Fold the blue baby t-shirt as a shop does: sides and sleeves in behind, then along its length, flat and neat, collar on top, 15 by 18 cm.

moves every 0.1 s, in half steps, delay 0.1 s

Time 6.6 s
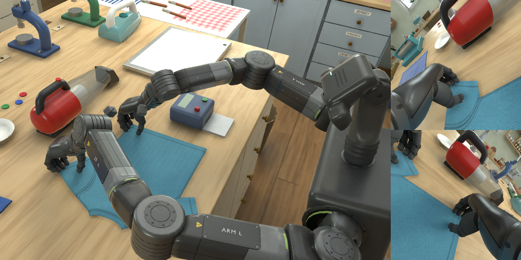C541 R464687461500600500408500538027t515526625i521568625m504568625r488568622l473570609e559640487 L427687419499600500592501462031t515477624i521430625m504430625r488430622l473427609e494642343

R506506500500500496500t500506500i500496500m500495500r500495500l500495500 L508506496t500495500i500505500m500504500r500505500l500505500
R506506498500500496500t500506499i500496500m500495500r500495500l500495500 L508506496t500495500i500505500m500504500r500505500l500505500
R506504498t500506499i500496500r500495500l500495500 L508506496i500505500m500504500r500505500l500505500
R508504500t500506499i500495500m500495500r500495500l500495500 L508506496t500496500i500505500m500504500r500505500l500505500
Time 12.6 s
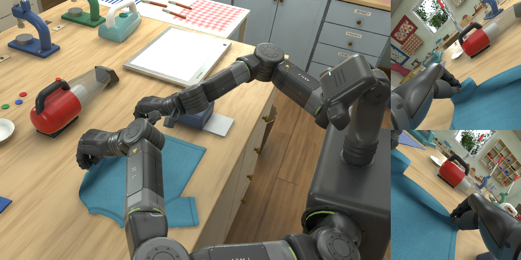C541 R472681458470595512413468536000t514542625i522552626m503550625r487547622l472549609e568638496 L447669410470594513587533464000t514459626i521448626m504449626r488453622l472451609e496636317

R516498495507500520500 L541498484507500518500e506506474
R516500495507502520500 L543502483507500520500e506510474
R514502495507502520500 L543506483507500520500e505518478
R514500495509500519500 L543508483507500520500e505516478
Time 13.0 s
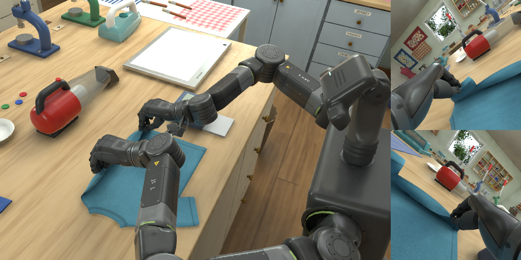C541 R474681457458589517418454535000t514542624i522552626m503550625r487547622l472549609e570641498 L455669407457589518582546466000t514459626i521448626m504449626r488453622l472451609e498638311

R514504497509500517500 L541516484507500518500
R512502495507500518500e500504500 L539516486507500518500
R510502491507500518500e495464490 L537520488507500518500
R512502491507500518500e488420473 L533520488507500518500
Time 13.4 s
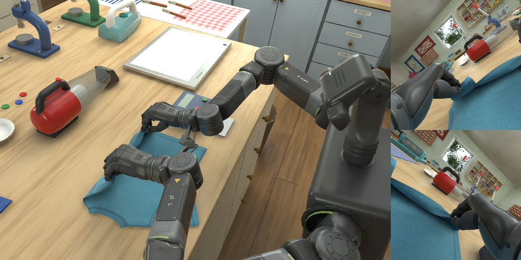C541 R476681456447582522425442532000t514542624i522552626m503550625r487547622l472549609e570643499 L463672404446581522575558469000t514459626i521448626m504449626r488453622l472451609e499642307

R510504491507500516500e479390447 L529524488507500516500
R508502500505500514500e480384431 L523522491507500514500e500514500
R506500504505500510500e480402427 L520520493505500512500e498522498
R508500506504502508500e484428435 L516516495502500508500
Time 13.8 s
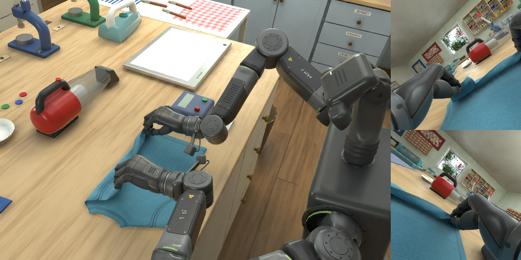C541 R477682455438574525432433528000t514542624i522552626m503550625r487547622l472549609e567623489 L468676402438574526568568472000t514459626i521448626m504449626r488453622l472451609e499646306

R506500504502502506500e485458449 L512512497502500506500
R504498504502502504500e490478469 L508506500
Re495492486 L506504500500500502500
hold
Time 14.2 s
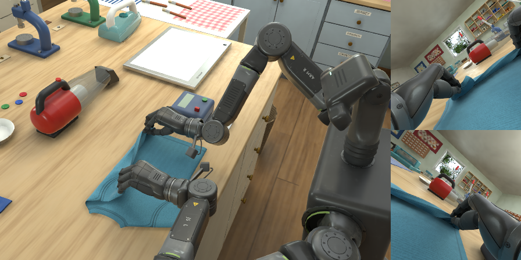C541 R477682456435571527435429527000t514542624i522552626m503550625r487547622l472549609e564613479 L469679401435571527566570473000t514459626i521448626m504449626r488453622l472451609e499649305

R502498500
hold
hold
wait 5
R504498500500500502500e498494492 L504500500500500502500
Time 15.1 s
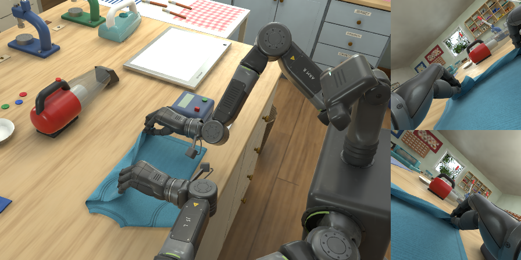C541 R477682456435571528434430528000t514542624i522552626m503550625r487547622l472549609e564612479 L469679401435571527566571473000t514459626i521448626m504449626r488453622l472451609e499650305

R504500500500498504500e495490484 L506504500
Re492482470 L510508499500500504500
R504500500500500504500e490480463 L512510497502500504500
R504498500502500504500e490482463 L510508497502500504500
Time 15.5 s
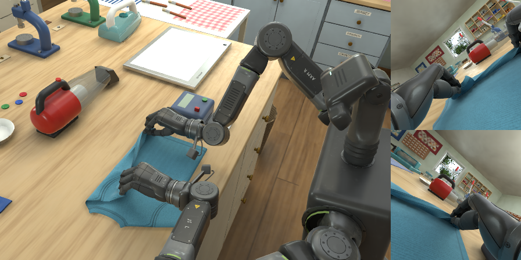C541 R477683456434570527436428527000t514542624i522552626m503550625r487547622l472549609e563610475 L470680401434570527564572473000t514459626i521448626m504449626r488453622l472451609e499650306

R504500502502500504500e492488472 L508506498
R502498502 L504502500500500502500
hold
L502498502
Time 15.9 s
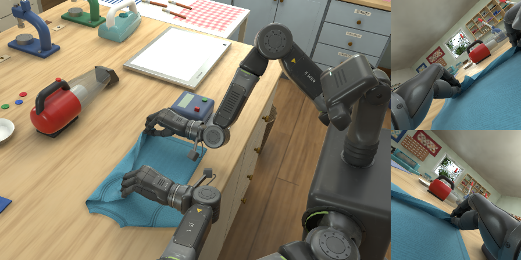C541 R478683456432568528437427526000t514542624i522552626m503550625r487547622l472549609e562607470 L471682401433568528563573474000t514459626i521448626m504449626r488453622l472451609e499652306

hold
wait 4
R502496502t504530485i498481492m501492496 L502494500t504467484i498519491m501508495r500499500l500499500
R502494502t503516492i499491496m501499498r499507500l499506501 L502492500t503481491i499509496m500500497r499492501l499494501
R502492500t501496498i500507499m501511500r500513501l499515501 Lt501505498i500490500m500487500r500484501l499482501
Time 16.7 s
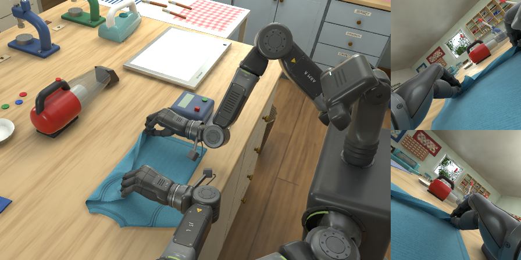C541 R477683456432568528437427526000t514542624i520552626m503550625r487547622l472549609e562607470 L471682401432568528563573474000t515458625i522447626m504448626r488453622l472451609e498652306

R504492500t501483500i501514500m501517500r499520500l500519501e502502508 L504492502t500518499i499483499m500483500r499476502l500480500
R504492500t501481501i499516499m501516500r500516500l501513500e503506512 Lt501522500i499482499m501484500r501485499
R502494502m500510500l501505499 L504492502t500517500i500488499m500491500r500491499
R504496500t500494500i500505499r501504499l501504499 L504496500t500506500i500496500l501496499
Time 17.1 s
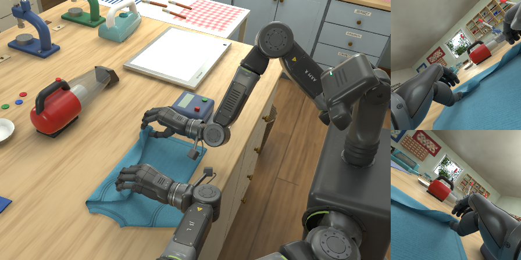C541 R478681456432568528437427526024t515527624i521566626m504567625r487567622l472567610e563607471 L471681401432568528563573474028t515474624i521431625m504431625r487431623l472431610e499651306

R506494500t500499500m500501500 L506494498r500498499
R512496497t500501500i500499500 L510496495
R516496495m500499500e505502512 L516494495l500499500
R520494493e505504512 L520494495
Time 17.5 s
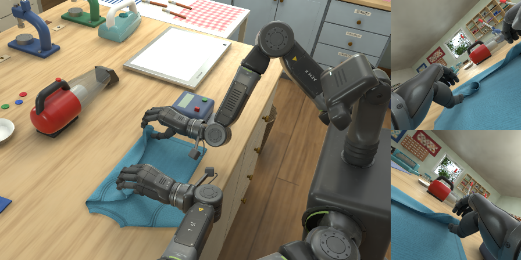C541 R479681455432568528437427526029t515525624i521569625m504569625r488569621l472571610e563607471 L472680400432568528563573474032t515477624i521429625m504430625r487429621l473428609e499651305

R522492493e507502514 L522492493
R525492490498500498500e509502516 L523492491498500498500
R527490490498500494500e515498521 L525490490498500496500
R527488488495500490500e522494527 L525486490495500490500
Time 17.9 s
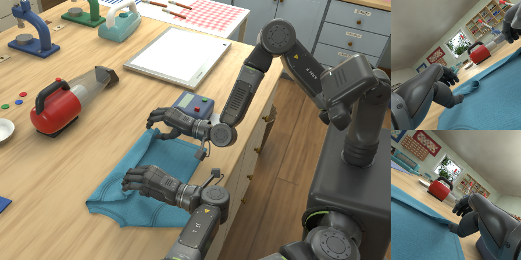C541 R483680453433569527436428527028t515525624i521568625m504568625r488569621l472571610e565607474 L476679398433569527564572474032t515477624i521429625m504430625r487429621l472427609e499651305

R527486490495500486500e526498535 L523484491493500486500
R527484490493500482500e530496534 L523482491493500482500
R525482490491500481500e531484522 L526482492491500479500
R523480491491500479500e533474512 L524480493491500477500
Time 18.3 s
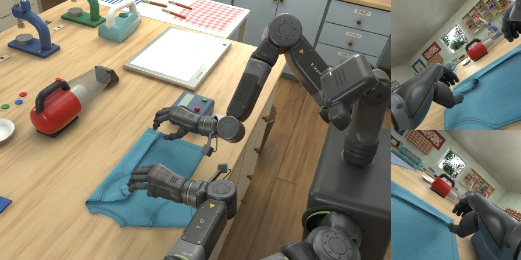C541 R489678451441577524429436530028t515525624i521568625m504568625r488569621l472571610e570607480 L481677396441577524571564471032t515477624i521429625m504430625r487429621l472427609e500648303

R523480491491500477500e532470504 L522478493491500477500
R523482491491498477500 L519480491491500477500
R520484493491500479500e529482512 L518482493491500479500
R518484495491500481500e523494517 L516484495491500481500
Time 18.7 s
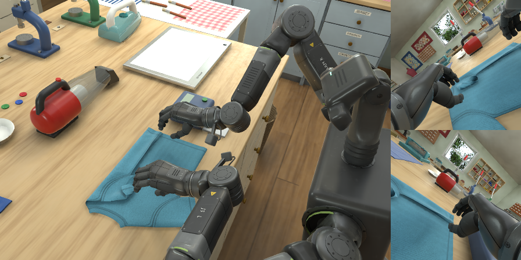C541 R493675449454587519420450533028t515525624i521568625m504568625r488569621l472571610e576601482 L486673394455587519581549467032t515477624i521429625m504430625r487429621l472427609e500642302

R514486497493500482500e517500515 L512486497493500484500
R510488497495500486500 L510488497495500488500
R508492498496500492500 L508492498496500492500
L504494498498500496500
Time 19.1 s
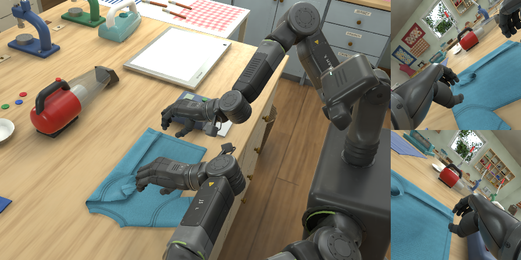C541 R496673448464592515415461535028t515525624i521568625m504568625r488569621l472571610e580600484 L488671393464592515585539465032t515477624i521429625m504430625r487429621l472427609e501638302

hold
R502498500
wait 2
R504498500500500498500 L496498504498500496500
R506500500500500496500 L486498509496500492500
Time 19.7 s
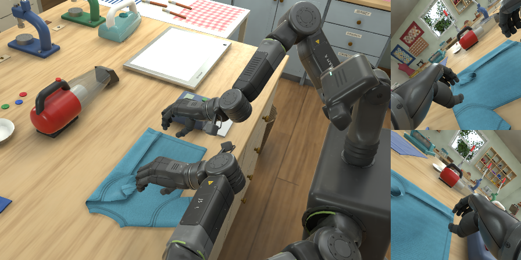C541 R496673447465593514415462536028t515525624i521568625m504568625r488569621l472571610e581600485 L488671393465593514586538464032t515477624i521429625m504430625r487429621l472427609e501638302

R510500497500500494500 L473498514493500484500
R514502495498500492500 L463498518491500479500
R518504493495500488500 L453500523488500475500
R520506493495500486500 L447500525488500471500e490490531
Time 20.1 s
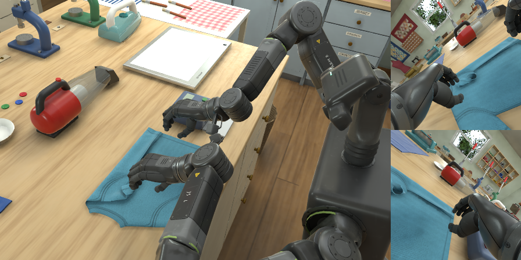C541 R498673447469594513413466536028t515525624i521568625m504568625r488569621l472571610e581599484 L483672395475596510589527463032t515477624i521429625m504430625r487429621l472427609e501637304

R522506493495500486500 L445502525488500469500e488490539
R524506493493500486500 L449500523488500469500e488490539
R526506492493500484500 L457504521488500471500
R527506490493500482500 L463504520488500473500
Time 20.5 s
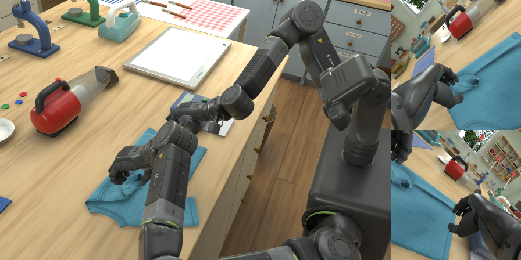C541 R502675445478597509410476537028t515525624i521568625m504568625r488569621l472571610e582598485 L473673400497600501592503462032t515477624i521429625m504430625r487429621l472427609e498635311

R525508490493500484500 L471512516491500477500
R523506491493500484500 L477518511491500479500
R523506491493500484500 L483526509493500482500
R522504493495500486500 L488528507493500486500
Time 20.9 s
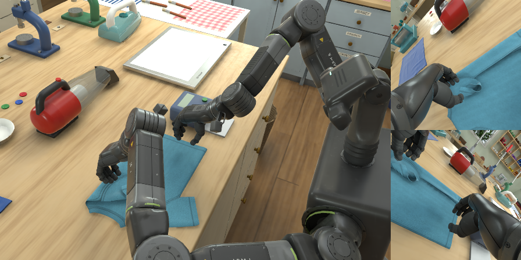C541 R507677443489599505408488538028t515525624i521568625m504568625r488569621l472571610e584598485 L467675403516598493591483462032t515477624i521429625m504430625r487429621l472427609e496636319

R518506495495500488500 L498526502
R516504495495500490500 L506524498
R512502495 L510518497
R508500498498500496500 L510512497
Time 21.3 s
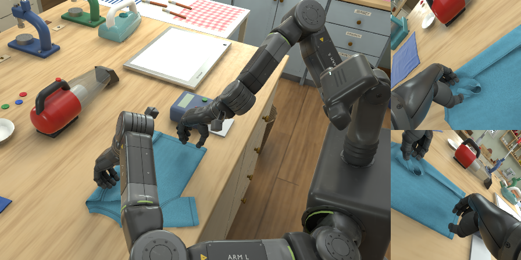C541 R511679441498600501408498538028t515525624i521568625m504568625r488569621l472571610e584598486 L466681404522597490589476462032t515477624i521429625m504430625r487429621l472427609e495638322

L508506498
R504498500 L508502498
Re500494494 L510498495
L514498495
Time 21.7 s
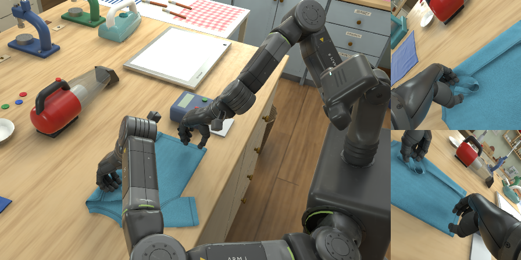C541 R512679441500600500408500538028t515525624i521568625m504568625r488569621l472571610e584598486 L467683403522597490590476463032t515477624i521429625m504430625r487429621l472427609e495639321

L516496493
L518498495
L516494495
L516492493
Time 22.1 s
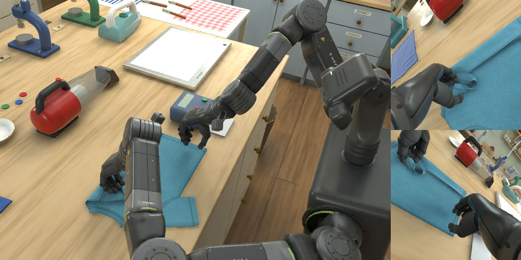C541 R512679441500600500408500538028t515525624i521568625m504568625r488569621l472571610e584598485 L470683402522597491590476463032t515477624i521429625m504430625r487429621l472427609e495639319

L518490493
R502498500 L517490491
L519488491
L519490491e503490490
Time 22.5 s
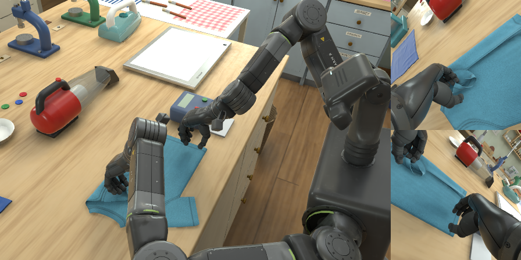C541 R512679441500600500408500538028t515525624i521568625m504568625r488569621l472571610e584598485 L473682400522597490590476463032t515477624i521429625m504430625r487429621l472427609e496639317

L519490491
L519492491
L521494491
L523500489
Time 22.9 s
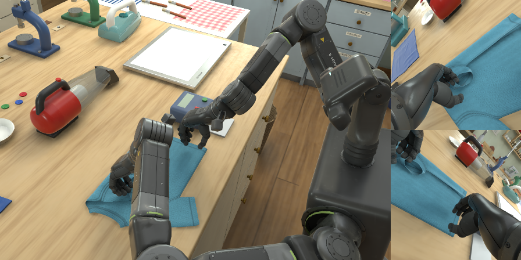C541 R512679441500600500408500538028t515525624i521568625m504568625r488569621l472571610e584598486 L476681398522597491590476463032t515477624i521429625m504430625r487429621l472427609e497637315

L523500489
L523500489
L525498488
L527498488
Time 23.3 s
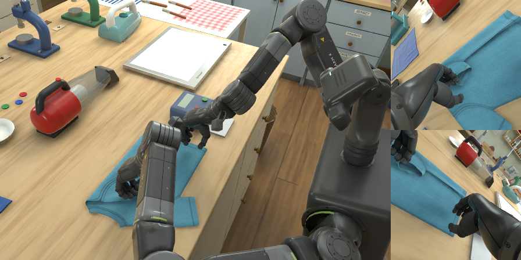C541 R512679441500600500408500538028t515525624i521568625m504568625r488569621l472571610e584598485 L481681396522597490590476463032t515477624i521429625m504430625r487429621l472427609e497638312

L527496486
L529496486500498500500
L531494484502496502500
L535490484502496504500
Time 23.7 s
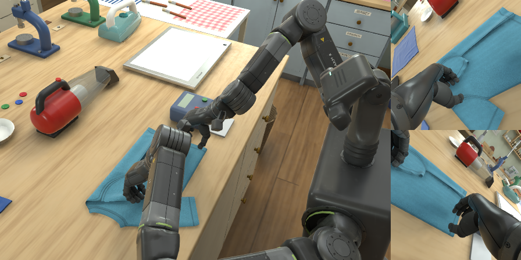C541 R512679441500600500408500538028t515525624i521568625m504568625r488569621l472571610e584598486 L486681393522597491590476463032t515477624i521429625m504430625r487429621l472427609e498638309

L539486482502492508500
L543484479503488510500e509484483
L541484480505486512500
L537484482503488512500
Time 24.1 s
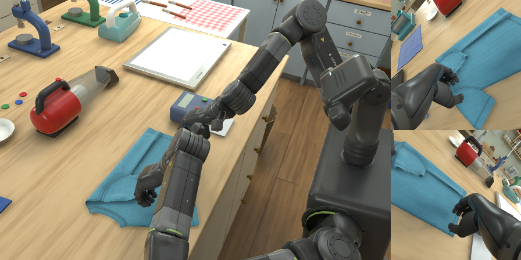C541 R512679441500600500408500538028t515525624i521568625m504568625r488569621l472571610e584598486 L493679389517598494593482468032t515477624i521429625m504430625r487429621l472427609e500636306

L527488488503490510500
L520490493502494506500
L510494495500496504500
hold
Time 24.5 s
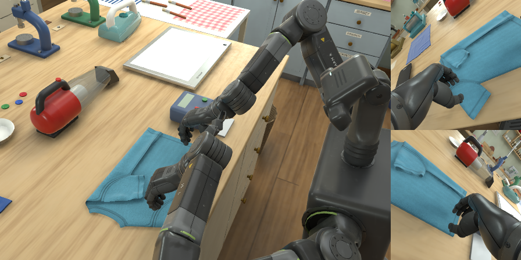C541 R512679441500600500408500538028t515525624i521568625m504568625r488569621l472571610e584598486 L499677387510599498596489474032t515477624i521429625m504430625r487429621l472427609e501634304

hold
hold
L508498500500498500500t500498500i500502500m500501500r500502500l500502500
R504500500 L514498497500494502500t501493499i500504499m500502499
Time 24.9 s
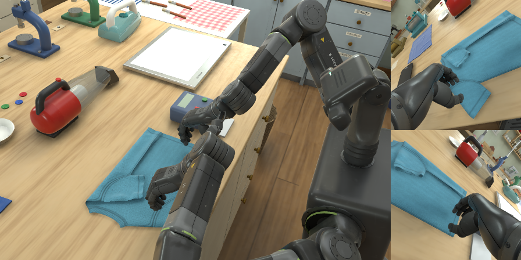C541 R512679441500600500408500538028t515525624i521568625m504568625r488569621l472571610e584598486 L499676386510599497596490475032t515477624i521429625m504430625r487429621l472427609e501634304

R504502500 L522500493500490504500t500498500i500502500m500501500
R504504500 L525502490500488506500t500494499i500504500m500502500
R506506500 L529506488500484506500t500501500i500499500m500500501
R506508498 L529508488500482506500t500502500
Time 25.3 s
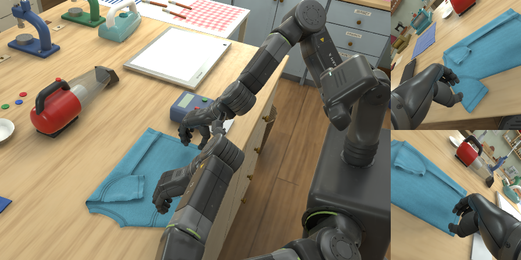C541 R512680441500600500408500538028t515525624i521568625m504568625r488569621l472571610e584598486 L503677385507600499598493482024t515472624i521433625m504431625r487431621l472429609e501633305

R506510500 L529510488500480506500e499476520
R504510500 L525514488500480508500e503466522
R504508500 L522516493500482508500e501468524
R504510500 L518518495500484506500e497480524
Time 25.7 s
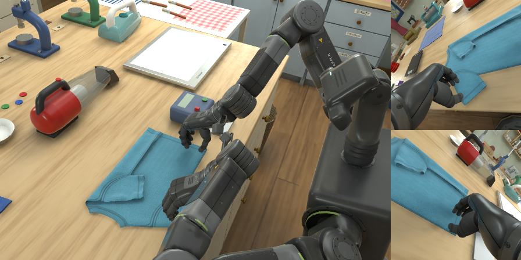C541 R513682441500600500408500538028t515525624i521568625m504568625r488569621l472571610e583599486 L508680382502600500600498497028t515474624i521431625m504431626r487431621l472429609e501629309

R502510500 L512516495500488504500e497488516
R502508500 L508516498e501488512
R502506500500500498500 L504512498498498500500e503490510
R502502500 L504506500e502488504
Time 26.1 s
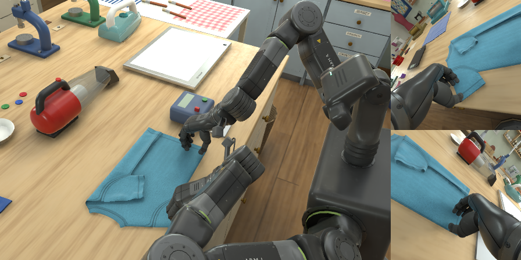C541 R513684441500600500408500538028t515525624i521568625m504568625r488569621l472571610e582600486 L510684382499600500600501504028t515474624i521431625m504431626r487431621l472429609e500625313

L502502500
hold
L502498500
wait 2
R502500500 L502500500
R502502500 L502502500
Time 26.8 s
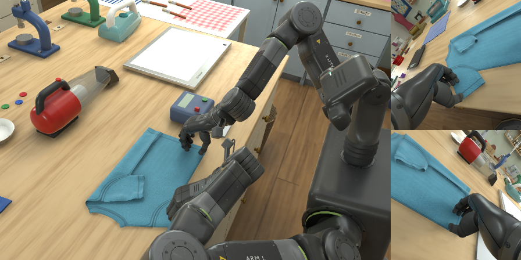C541 R513685441501600500408501538028t515525624i521568625m504568625r488569621l472571610e582600485 L510685381500600499600500504028t515474624i521431625m504431626r487431621l472429609e501624313

R502504500 L502504500
R502506500 L502504500
R502506500 L502504500
R502504500 L502504500i500499500m500501499r500501500l500502500
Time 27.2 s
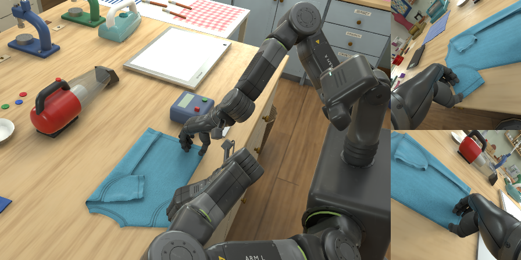C541 R513686440501600500408501538028t515525624i521568625m504568625r488569621l472571610e581600486 L510686381500600499600500504028t515474624i521431625m504431626r487431621l472429609e500625313

R502504500 L502504500t500496500i500501500m500502499r500506500l500505500
R504504500 L502504500t500493499i500503500m500503499
R504506500 L502504500
L502504500i500503500m500502500l500502500
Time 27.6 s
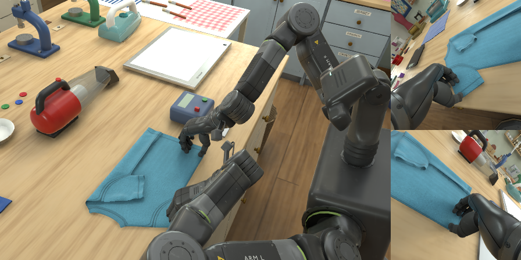C541 R513687440501600500408501538028t515525624i521568625m504568625r488569621l472571610e580601486 L510687381500600500600500504024t515472624i521432625m504433625r487435621l472433609e500625314

R502506500i501500500 L502504500t500499500m500502500r500502500l500502500
Lt500501500i500501500l500502500
Rm500501501 Lt500502501l500502500
Ri500501501 Lr500501500
Lt500503501
Lr500501500l500501500
Rm500502501
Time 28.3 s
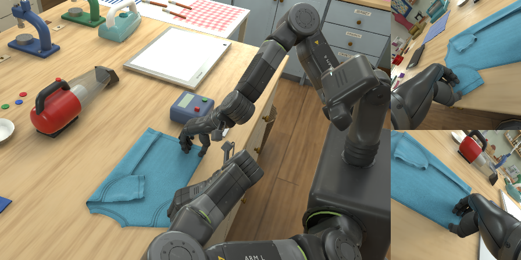C541 R513687440500600500408500538027t515525624i521567625m504568625r488569621l472571610e580601486 L510687381499600500600501504019t515469623i521434625m504435625r487439621l472437609e500625314

Rt500503500i500498500m500498500r500498500l500497500 Lt500501500i500501500m500501500
R502506502500500500500t500505500i500495500m500495500r500496500l500495500 L502504500500500500500t501491498i500506499m500503500
R500504502500500502500l500495500 L500504500500500502500t502481494i500511497m500506498
R500504502t500505500i500495500m500495500r500496500l500494500 L498504500t503474489i499515495m501508497r500501500
R500506502t500504500i500495500m500495500r500496500l500494500 L496502500t503479491i499512496m501507498r500502500l500502500
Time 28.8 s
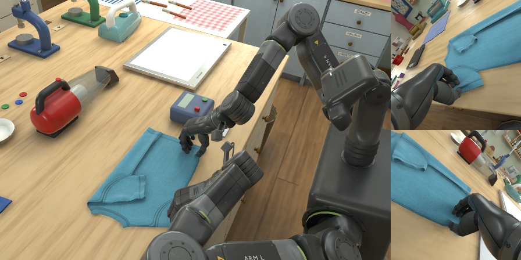C541 R513687441499600500408499538019t515529624i521563625m504563625r488566621l472566610e580601486 L509687382498600500600502504002t516458620i521441623m504439624r487439621l472438609e500626314

R498504502t500504500i500495500m500495500r500496500l500494500 L496500500t502485493m500505499r500503500
R498504504t500505500i500495500m500495500r500496500l500494500 L496502498i500511497m500505499l500503500
R498506504t500505500i500494500m500495500r500496500l500494500 L496502498t502484493m500505499r500502500
R498506502t500506500i500494500m500495500r500496500l500494500 Lt502483492i500512496m500506498r500502500l500503500
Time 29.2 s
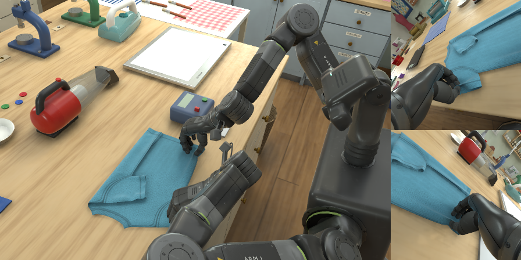C541 R512687441499600500408499538010t515533625i521558626m504558625r488561621l472559610e580602486 L508687381498600500600502504000t516456620i521441624m504443623r487442621l472440609e500626313

R498504502502500500500t500506500i500494500m500495500r500496500l500494500 L498504500i499512496r500502500
R498506502t500506500i500494500m500495500r500496500l501494500 Lt502482492i499513496m500506498r500502500l501502500
Rt500506500i500494499m500495500r500496500l501495499
Rt500506500i500494499m500494500r500496500 Lt502481491i500514495m501506498r500502500l500502500
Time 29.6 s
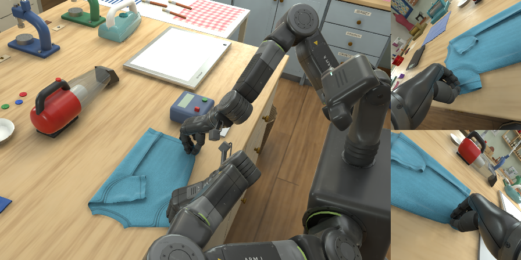C541 R511687441499600501408498538000t515537625i521552626m504552626r488556621l472551610e580602485 L508687382498600500600502504000t516456621i520442624m504444624r487444621l472443609e500626313

R502506502t500506499i500496499m500499500r500494500 Lt502480491m501507498r500502500l500502500
R502506502t502517494i499490496m500496497r500493500
Rt503529487i498484493m501493495
Rt504536482i497480491m501491495 Lt502479490i499515495m500507497r500501500l500501500
